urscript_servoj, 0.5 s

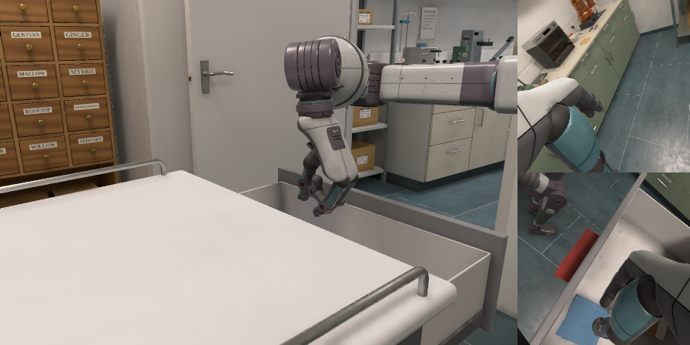R joints -47 46 94 125 97 -95 -59, 201 -680 868, -31 -40 -87, 55 67 -50, 9, tips 21 37 153, 24 79 155, 9 54 93. L joints 155 21 -77 112 -94 102 -90, 592 -106 1176, 0 0 -100, -100 0 0, 119, tips 22 14 152, 30 -130 154, 6 -130 154. Torso joints 271. Camera 981 -621 1156, -94 -20 -29, -20 98 -1
servoj([-0.8256, 0.8066, 1.6351, 2.1831, 1.6903, -1.6584, -1.0299]) # right
rq_move(235) # right
set_thumb([0.021, 0.037, 0.153]) # right
set_index([0.024, 0.079, 0.155]) # right
set_middle([0.009, 0.054, 0.093]) # right
servoj([2.7010, 0.3596, -1.3413, 1.9534, -1.6402, 1.7870, -1.5705]) # left
rq_move(0) # left
set_thumb([0.022, 0.014, 0.152]) # left
set_index([0.030, -0.130, 0.154]) # left
set_middle([0.006, -0.130, 0.154]) # left
set_torso([0.271])

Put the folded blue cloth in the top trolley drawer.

servoj([-0.8558, 0.8645, 1.8753, 2.1330, 1.8263, -1.8358, -0.9833]) # right
rq_move(190) # right
set_thumb([0.021, 0.023, 0.153]) # right
set_index([0.022, 0.093, 0.155]) # right
set_middle([0.009, 0.055, 0.092]) # right
servoj([2.7032, 0.3586, -1.3399, 1.9514, -1.6392, 1.7882, -1.5715]) # left
set_torso([0.270])
